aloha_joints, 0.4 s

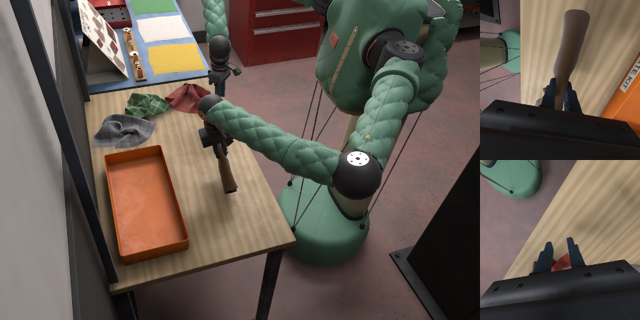R joints 101 49 -117 131 -96 63 -59, 568 -139 963, 0 14 -99, 64 76 11, 28. L joints 91 50 -101 115 95 -84 -26, 665 203 988, -16 0 -99, 99 0 -16, 15. Torso joints 732. Base. Camera 966 1176 2011, -25 -65 -72, -95 31 5
[1.594, 0.874, -1.760, 2.005, 1.651, -1.471, -0.457, 0.14, 1.763, 0.854, -2.036, 2.279, -1.673, 1.107, -1.036, 0.25, 0.732, 0.000, 0.000, 0.000]

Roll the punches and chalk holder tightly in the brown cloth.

[1.592, 0.901, -1.752, 1.932, 1.704, -1.525, -0.556, 0.00, 1.762, 0.853, -2.037, 2.279, -1.675, 1.106, -1.036, 0.25, 0.732, 0.000, 0.000, 0.000]
